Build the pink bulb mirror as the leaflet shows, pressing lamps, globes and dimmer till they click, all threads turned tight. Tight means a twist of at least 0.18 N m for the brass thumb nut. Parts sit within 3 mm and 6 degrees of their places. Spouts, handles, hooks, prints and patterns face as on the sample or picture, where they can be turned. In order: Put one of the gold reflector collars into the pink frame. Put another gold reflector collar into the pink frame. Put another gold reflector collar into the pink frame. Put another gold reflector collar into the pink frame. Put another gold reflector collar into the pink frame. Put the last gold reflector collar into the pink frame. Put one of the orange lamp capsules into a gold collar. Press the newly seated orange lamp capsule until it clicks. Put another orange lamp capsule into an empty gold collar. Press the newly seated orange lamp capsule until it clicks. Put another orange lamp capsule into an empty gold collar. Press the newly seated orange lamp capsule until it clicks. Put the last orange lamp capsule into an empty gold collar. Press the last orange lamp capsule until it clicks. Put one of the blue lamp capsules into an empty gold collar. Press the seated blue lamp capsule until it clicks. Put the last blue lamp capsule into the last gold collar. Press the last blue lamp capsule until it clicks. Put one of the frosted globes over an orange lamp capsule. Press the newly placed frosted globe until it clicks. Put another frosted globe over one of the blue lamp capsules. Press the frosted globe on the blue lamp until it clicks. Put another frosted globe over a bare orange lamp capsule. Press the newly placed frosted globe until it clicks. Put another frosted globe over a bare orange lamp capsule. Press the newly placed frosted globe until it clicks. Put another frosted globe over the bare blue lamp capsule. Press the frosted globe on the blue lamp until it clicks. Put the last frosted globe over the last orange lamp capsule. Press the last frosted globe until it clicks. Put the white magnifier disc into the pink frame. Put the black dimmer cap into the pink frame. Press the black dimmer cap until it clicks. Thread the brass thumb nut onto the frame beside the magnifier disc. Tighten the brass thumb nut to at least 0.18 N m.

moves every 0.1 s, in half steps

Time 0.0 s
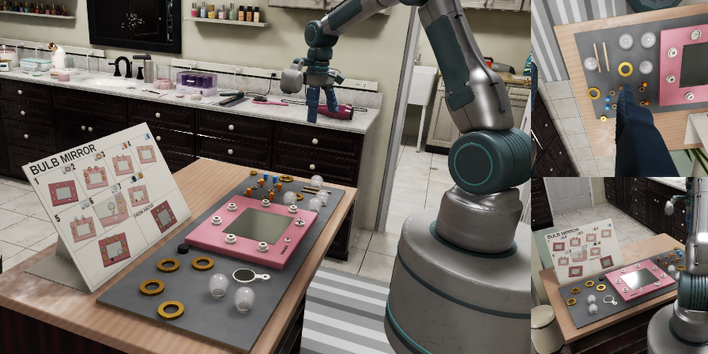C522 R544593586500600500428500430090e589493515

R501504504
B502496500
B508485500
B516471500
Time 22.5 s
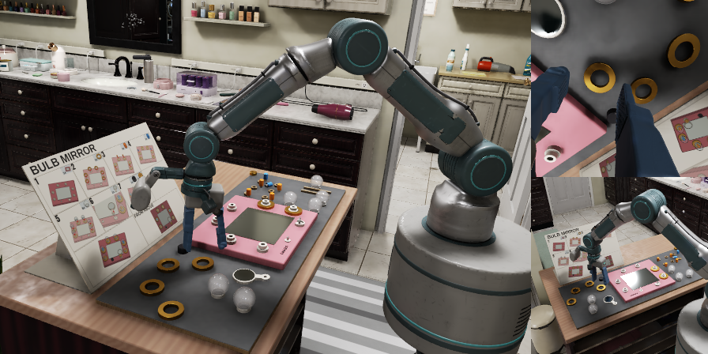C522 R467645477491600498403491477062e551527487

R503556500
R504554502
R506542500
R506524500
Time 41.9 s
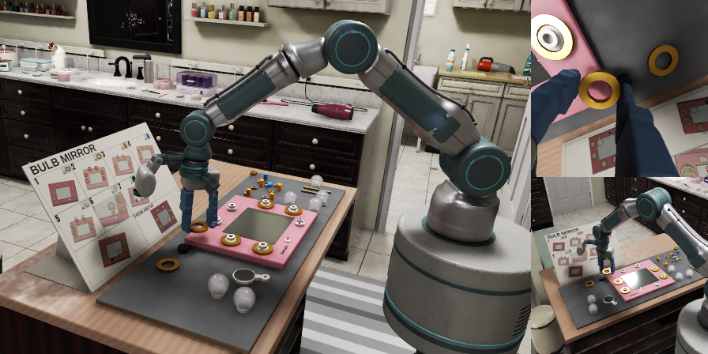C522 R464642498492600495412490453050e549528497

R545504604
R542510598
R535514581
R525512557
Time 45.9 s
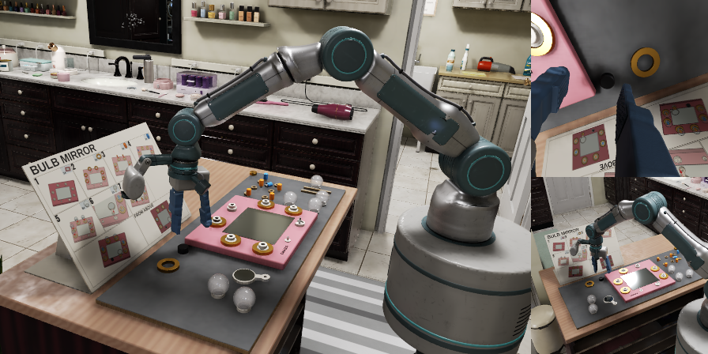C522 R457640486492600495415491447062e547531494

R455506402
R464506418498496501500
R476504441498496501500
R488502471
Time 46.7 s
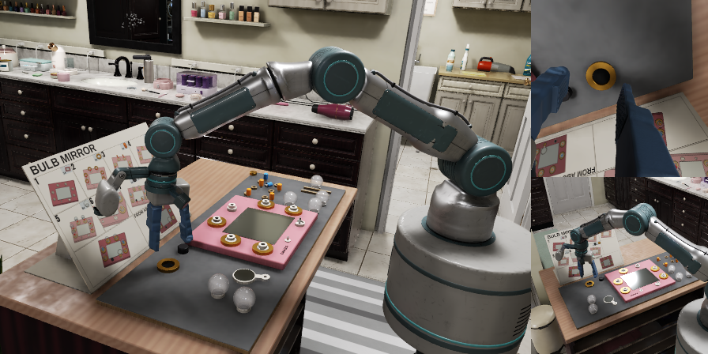C522 R449641471492600495417491445062e541541485

R500530500
R500550500
R501558502
R504554502
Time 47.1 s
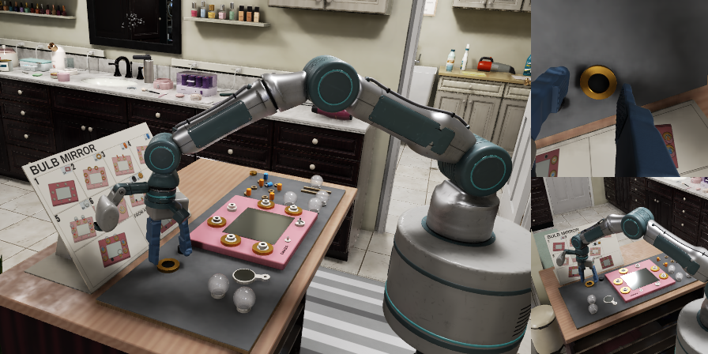C522 R449652471492600495417491445062e539546485

R504540502
R504524502
R507512502
hold
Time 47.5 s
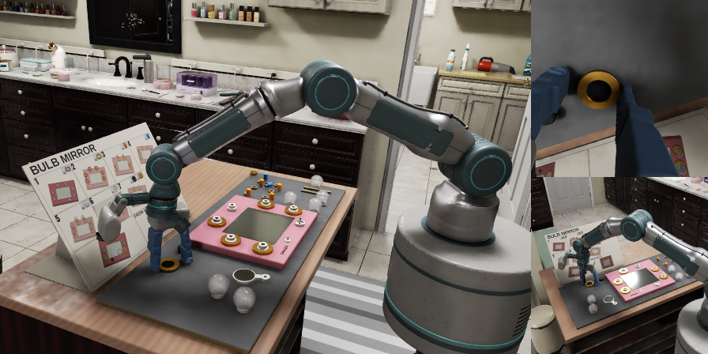C522 R449656471492600495417491445062e538548485

hold
hold
R503502500500500500483
hold
R503500500
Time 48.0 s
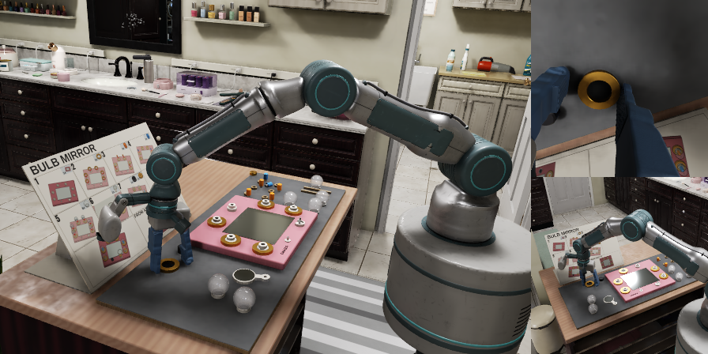C522 R449656471492600495417491445061e538548485

hold
hold
hold
R503500500500500500494
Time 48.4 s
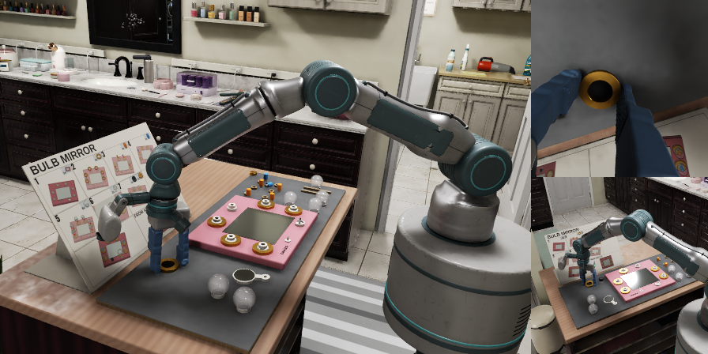C522 R449656471492600495417491445049e538548485

hold
hold
R505488506
R509472513
R518454530
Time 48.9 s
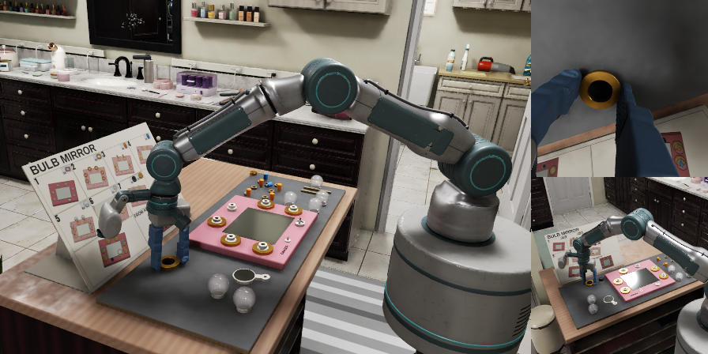C522 R450654473492600495417491445049e539546486

R528446547
R535448568
R541458581500500500500
R544470588
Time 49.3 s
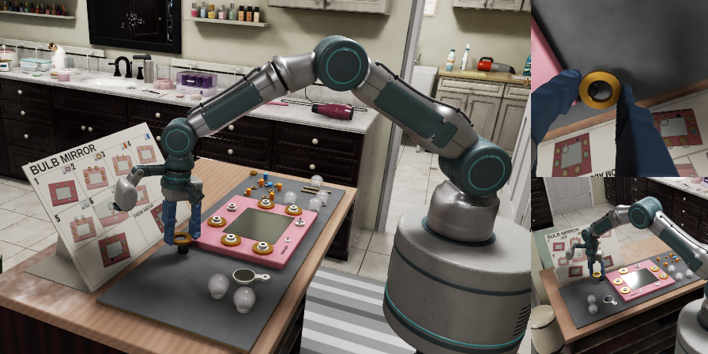C522 R456644485492600495417490445049e545535492

R546478590
R545484593
R547490594
R548494596
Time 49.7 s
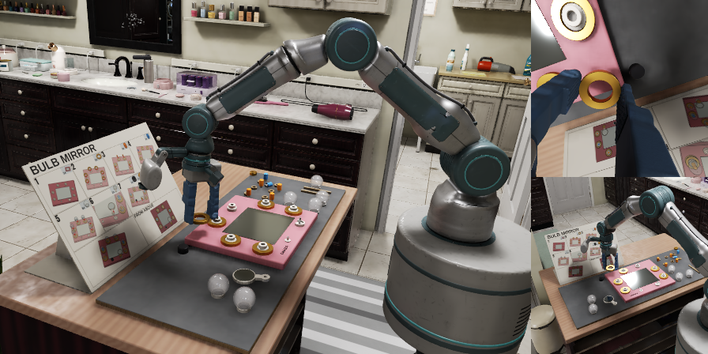C522 R465640504492599494417490445049e551526502

R548498596
R547502594
R547508594
R545514593
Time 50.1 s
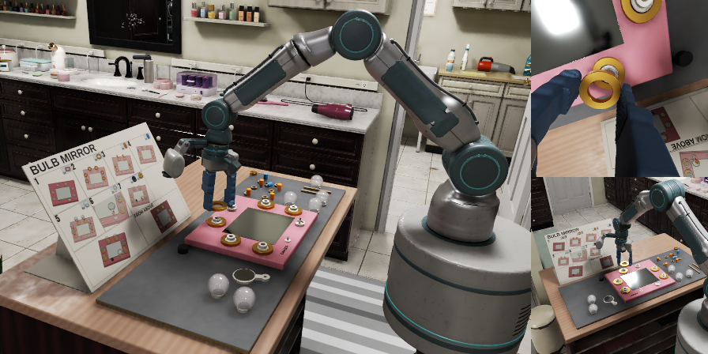C522 R474640524492599494417490445049e556522512

R544520588
R538522572
R527518553
R515512527
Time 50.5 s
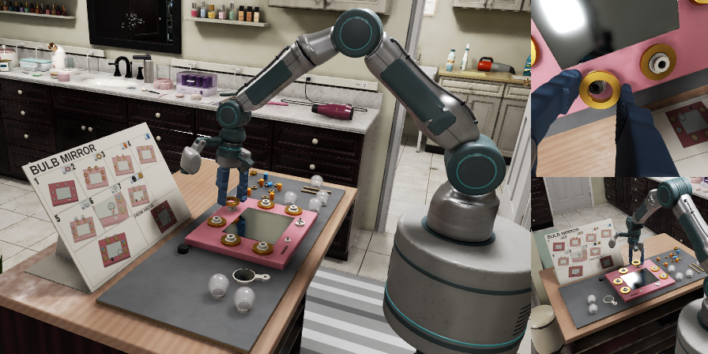C522 R481644539492600494417490445049e558522520

R507504508
hold
hold
R503506500501500502500
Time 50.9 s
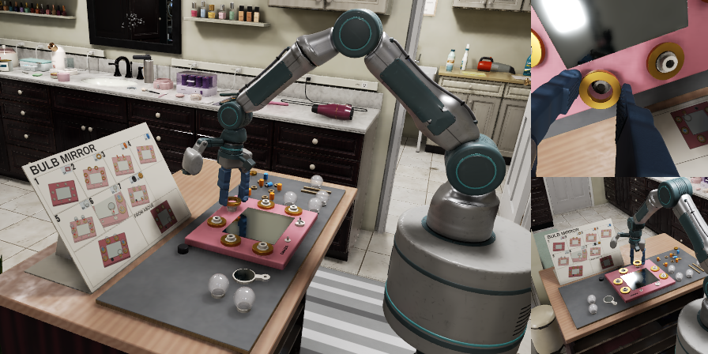C522 R482644540492600495417491445049e558522520

R503512500
R503516500
R503514500
R503514500
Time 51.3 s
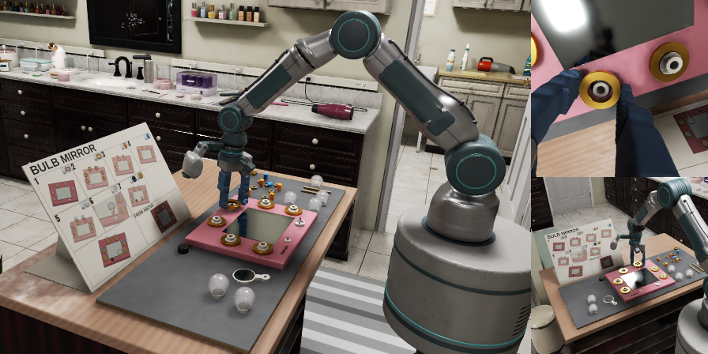C522 R482647540492600495417490445049e557523520

R503514500
R502514499
R502514499
R503510500
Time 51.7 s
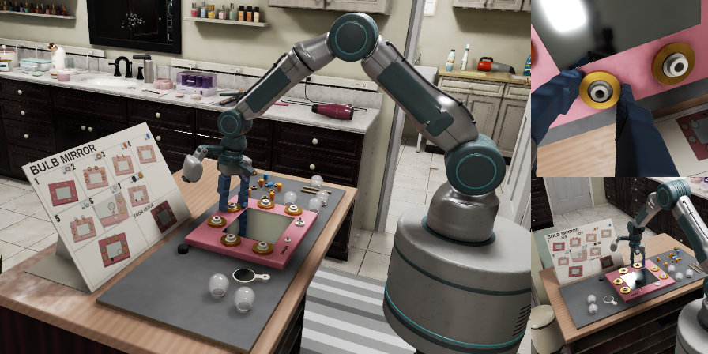C522 R482650540492600495417490445049e556525521

hold
hold
R503502500500500503513
hold
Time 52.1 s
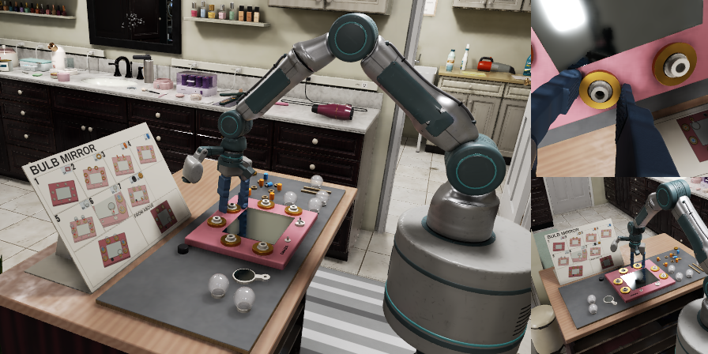C522 R482650540491599495417490445049e556525521

hold
R503502500500500500500
hold
R510504502
hold
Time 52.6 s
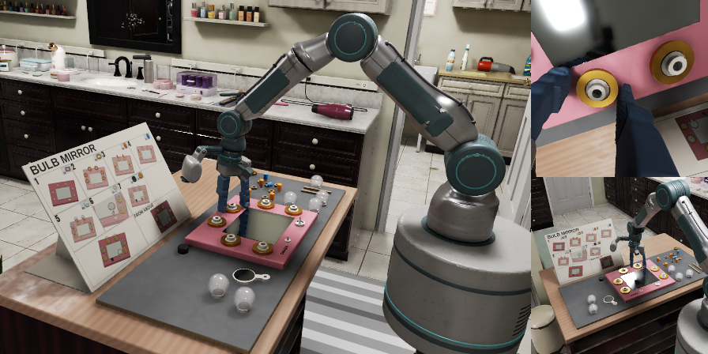C522 R481650540491599495417490445060e556525521

hold
R506484500
R505462503
R507440515500508500500
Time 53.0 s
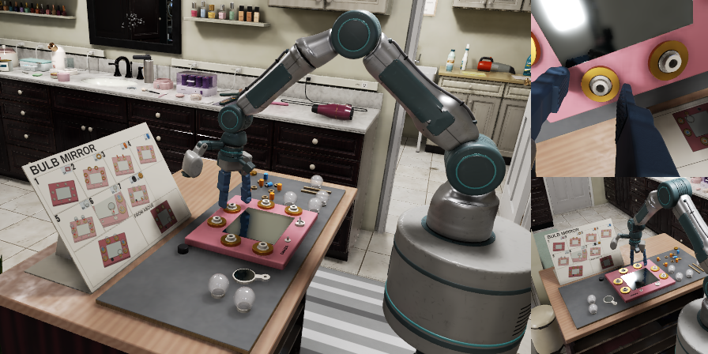C522 R482645541491599495417490446062e557523520

R515438532500514497465
R520454554502522496500
R526476570502530496500
R528496579502534496500
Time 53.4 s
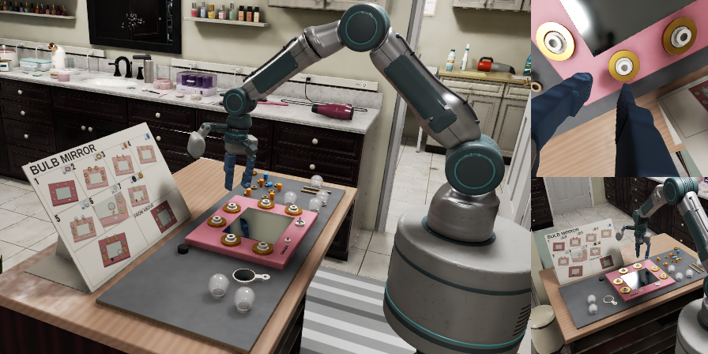C522 R486637553493600498408493462027e562519523

R529506580502534496500
R531512579502534493500
R531514579502534493500
R529516580502534496500
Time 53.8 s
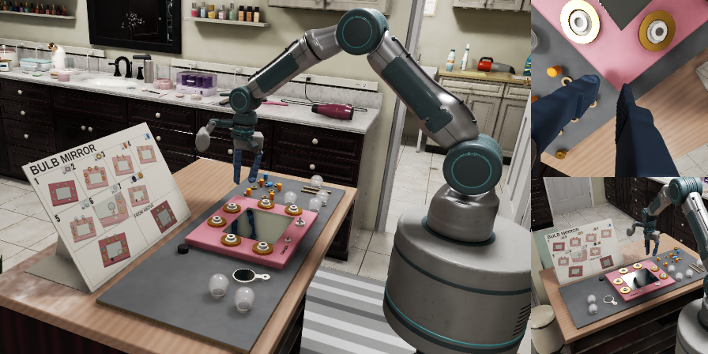C522 R491639569497600499401497485027e563522531

R530518577502532496500
R525514563502526496500
R518510545500518497500
R510504523502510499500
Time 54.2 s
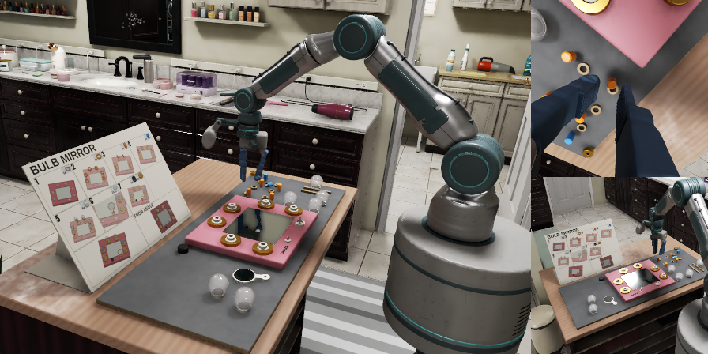C522 R495641581499600499400499502027e563525538

hold
hold
R503502497500500500500
R503502500
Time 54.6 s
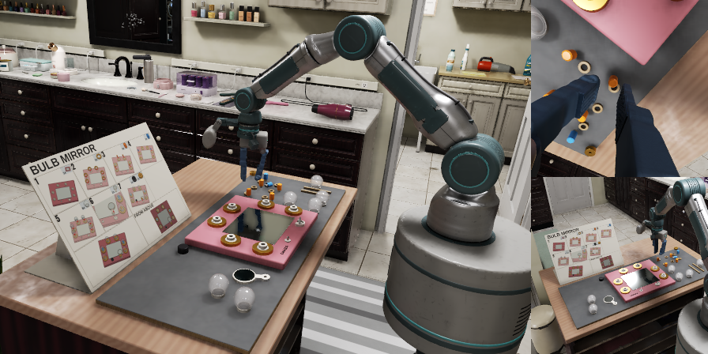C522 R495641581500600500400500503027e563526539

R503512500
R502528499
R502546499
R503556500
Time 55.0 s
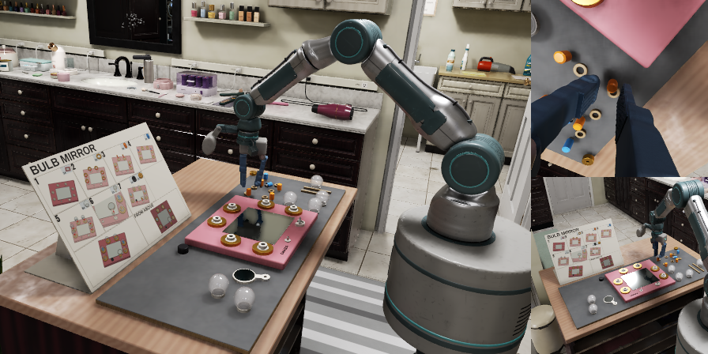C522 R495648581500600500400500503027e561528540

R506550500
R507532499
R507514499
hold
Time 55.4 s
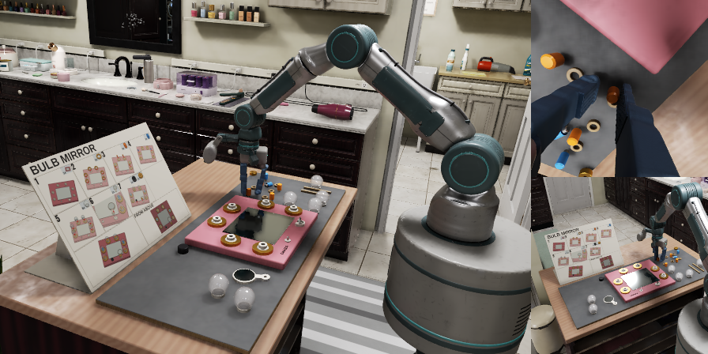C522 R496654581500600500400500503027e559531541

hold
hold
R502500499500500500482
hold
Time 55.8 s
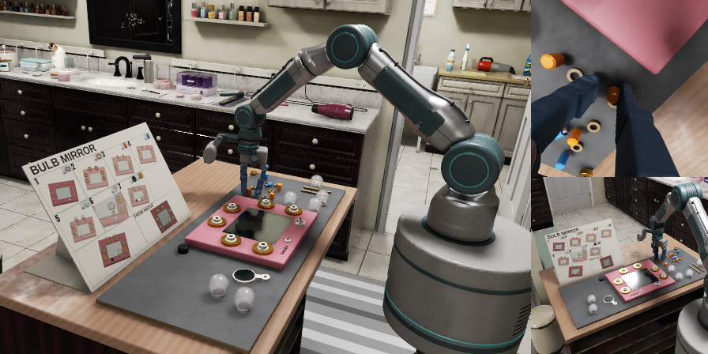C522 R496654581500600500400500503026e559531541

hold
hold
hold
hold
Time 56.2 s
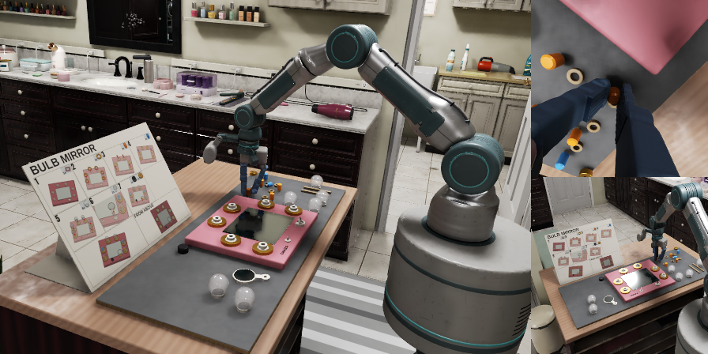C522 R496654581500600500400500503014e559531541

R503502500500500500494
hold
hold
R500486494500504500500
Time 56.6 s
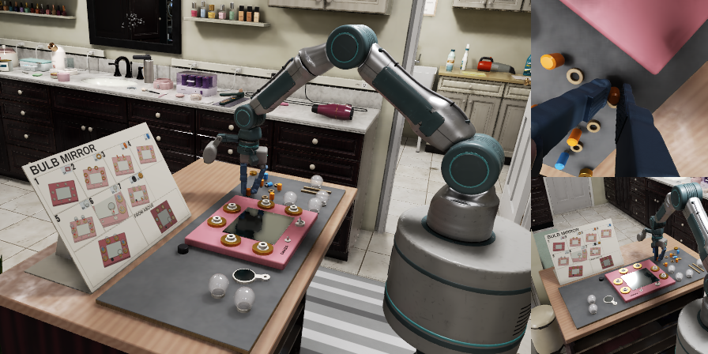C522 R496654581500600500400500503013e559532541

R497470484500508500500
R493452464500516503500
R490444448500522503500
R485448434500530503500
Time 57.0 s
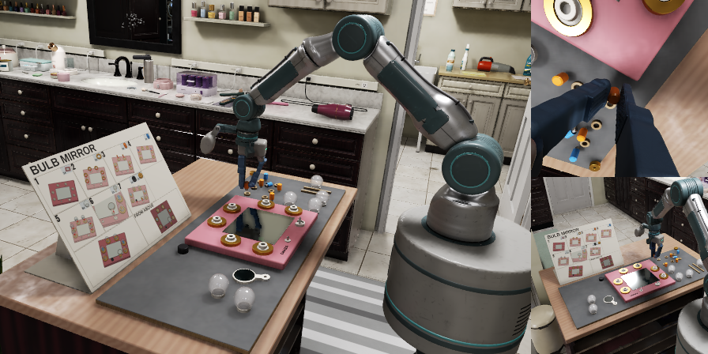C522 R494645575499600500401499514013e562525536

R480460425498536501500
R479474420500538503500
R479484420500538503500
R479498420500538503500
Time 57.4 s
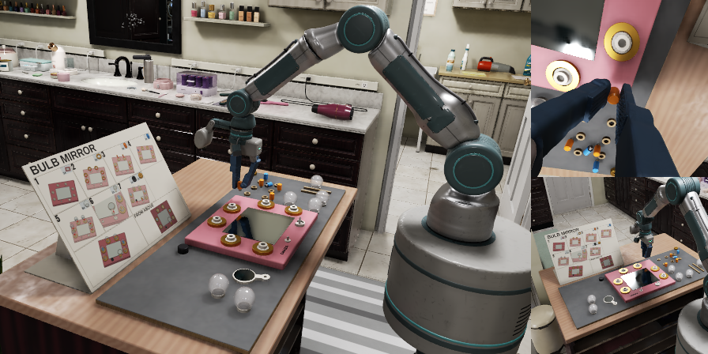C522 R489639557497600501410497542013e562520527

R480510425500536503500
R485518436501530502500
R491516455501522502500
R496510477
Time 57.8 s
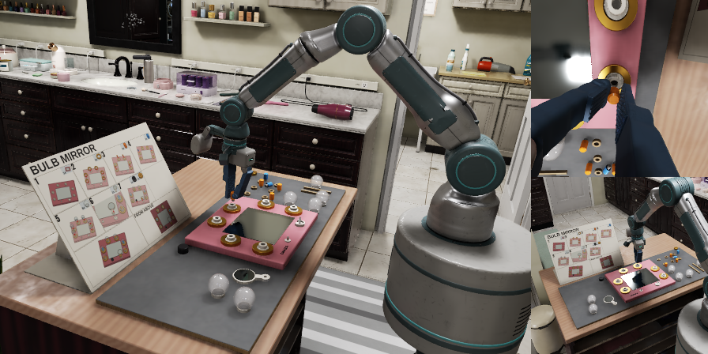C522 R486642545497600503420496559013e560520520

hold
R503502500498500501500
hold
R503500500
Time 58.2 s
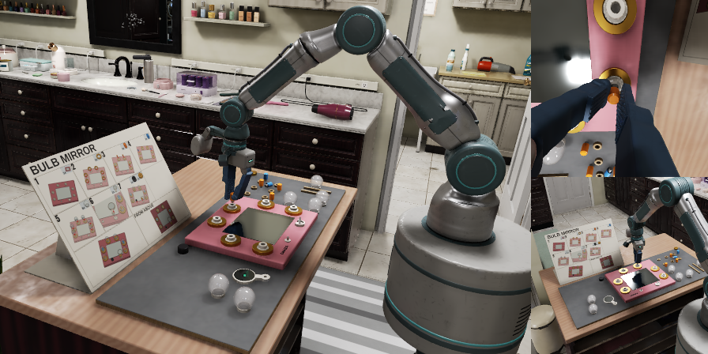C522 R486642545496600502420496560013e559520520

hold
R502504499501500502500
R502510499503500503500
R502512499503500503500
R503510500
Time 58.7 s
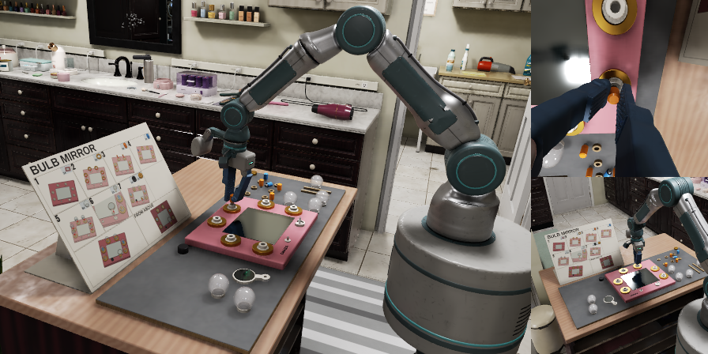C522 R486644545495600504420494559013e559520519

R501510502
R503512500
R503508500
hold
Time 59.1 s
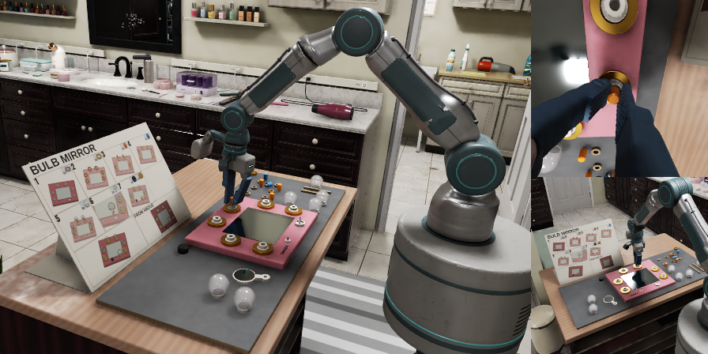C522 R486645545495600504420494559013e558521520

hold
R503502500500500500514
hold
hold
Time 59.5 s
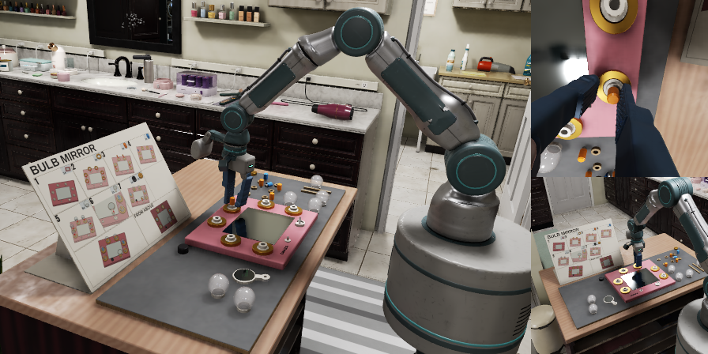C522 R485645545495600504420494559027e558521520

hold
hold
hold
R501500502
R500496503
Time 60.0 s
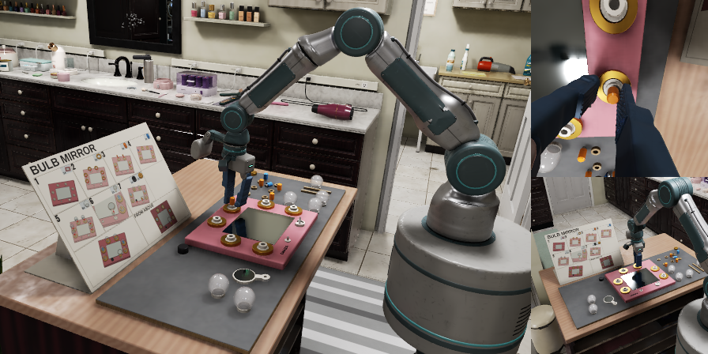C522 R485645545495600504420494559027e558521520

R501476502496500495500
R506456498492500491500
R515464490493500492500
R524490485
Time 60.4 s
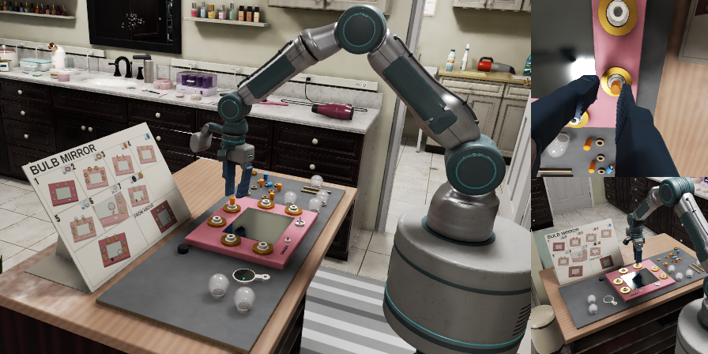C522 R487639544500600500420500560027e560520520

R521512487
R509520495
R503530500
R503536500
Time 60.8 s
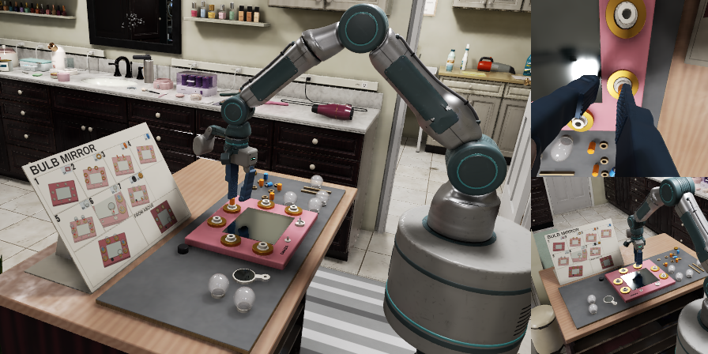C522 R488641543499600500420499559027e560519519

R503538500
R503538500
hold
hold
R503544500
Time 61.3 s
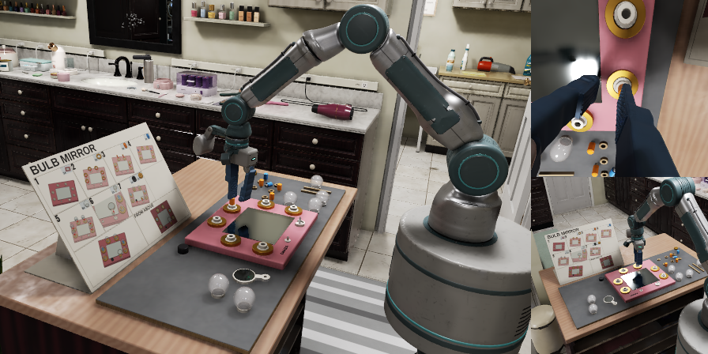C522 R488641543498600500420499559027e560520520

R503550500
R503550500
R503550500
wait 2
R503524500
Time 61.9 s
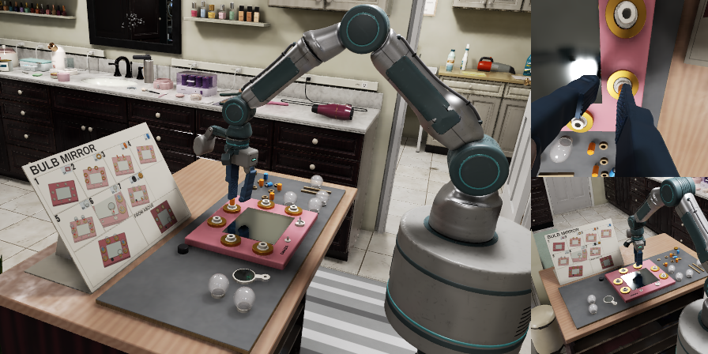C522 R488641543498600501420498559027e559520520

R503502503
R505490512500502497500
R509478526500506500500
R523470549500510500500
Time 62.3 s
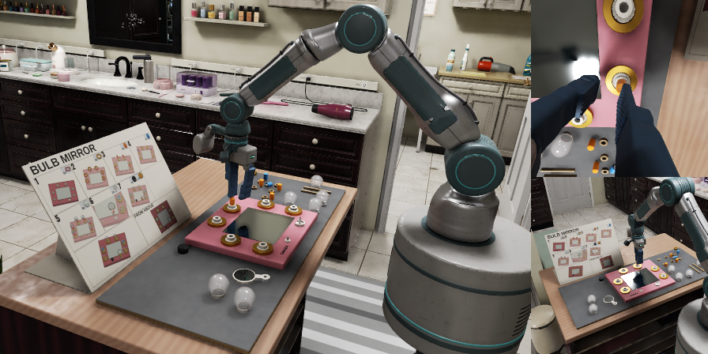C522 R489639546500600500421500561027e561519520

R530468572500514500500
R533480593500518500500
R535492605500522500500
R537504611500522500500
